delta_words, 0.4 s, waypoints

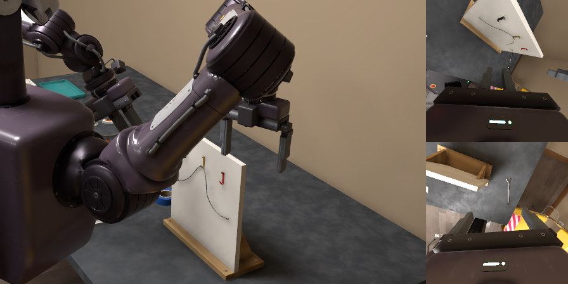R 101 515 1092, 0 100 0, 84 0 -54, 110. L -134 551 1240, 56 82 -14, 73 -57 -37, 22. Camera 841, 2 41 91, 100 -5 0

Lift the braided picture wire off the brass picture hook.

R right 0 tipaway 0 L right 41 down 34 near 10 tipaway 3 ccw 15 tipright 23
